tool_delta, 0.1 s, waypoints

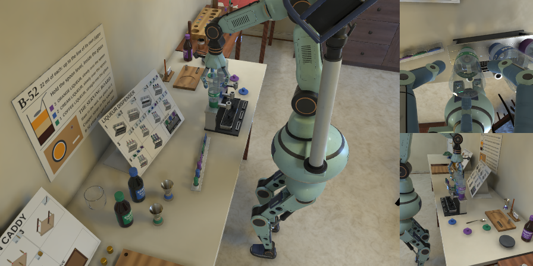R 67 840 1240, 0 100 -1, 80 0 59, 74, tips 0 -45 147, 39 22 146, -39 23 146. Base. Camera 1094, 0 68 73, 100 0 0

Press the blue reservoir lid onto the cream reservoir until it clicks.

R503517463500500498473t500515500i486493500m514492500 B500500500
